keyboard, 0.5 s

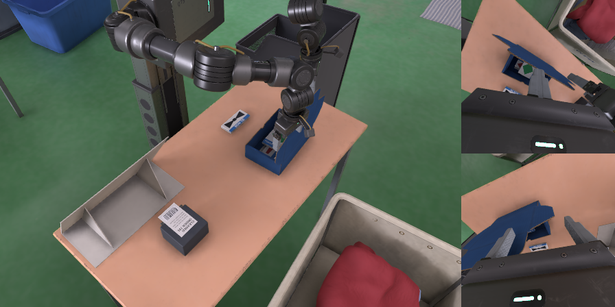R 182 995 852, -2 99 11, -73 7 -68, 101. L 269 915 1001, 14 98 -10, -28 -6 -96, 0. Base. Camera 1252, -1 78 62, 100 1 0

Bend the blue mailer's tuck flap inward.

L> a2 f26 w3
